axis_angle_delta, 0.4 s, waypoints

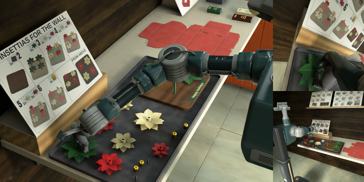R 650 83 19, 0 -1 -100, 87 -50 1, 14, tips 18 26 106, 17 67 107, 6 43 74, -10 40 66, -22 39 60. Base. Camera 32 806 955, 38 -71 -60, -88 -47 -1

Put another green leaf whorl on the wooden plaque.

position: 0.0 0.0 -0.2; rotation: -0.29 0.65 -0.70 0.1; gripper: 0.6; thumb: 0.0 0.5 0.0; index: 0.1 -0.7 0.1; middle: 0.0 0.0 -0.1; ring: 0.0 0.0 0.0; little: 0.0 0.0 0.0
base: 0.0 0.0 0.0
